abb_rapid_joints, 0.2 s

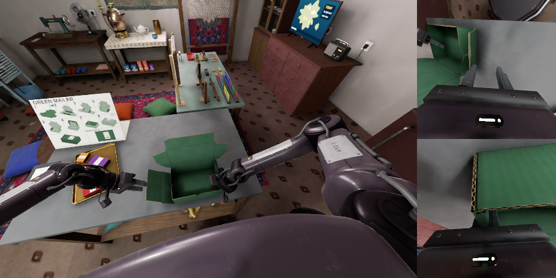R joints 68 42 -124 108 -19 -57 134, 419 -144 807, 55 -4 -83, 6 100 0, 9. L joints 57 64 -86 93 -50 20 113, 421 223 871, -3 -61 -79, 4 79 -61, 44. Torso joints 812. Base. Head -15 52. Camera 120 -5 1521, 60 -17 -78, -26 -97 1
T_ROB_R: MoveAbsJ [67.5,41.7,-123.7,108.4,-18.6,-57.3,133.7], vmax, fine, tool0;
T_ROB_R: g_MoveTo 9.3;
T_ROB_L: MoveAbsJ [56.6,64.1,-86.4,93.0,-49.8,19.5,112.6], vmax, fine, tool0;
T_ROB_L: g_MoveTo 44.4;
Set_torso [812.0];
Set_base [0.0,0.0,0.0];
Set_head [-15.1,51.6];

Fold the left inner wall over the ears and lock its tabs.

T_ROB_R: MoveAbsJ [67.7,40.8,-125.4,107.9,-15.8,-58.2,133.0], vmax, fine, tool0;
T_ROB_R: g_MoveTo 7.6;
T_ROB_L: MoveAbsJ [57.1,63.1,-84.7,97.3,-50.4,16.4,117.1], vmax, fine, tool0;
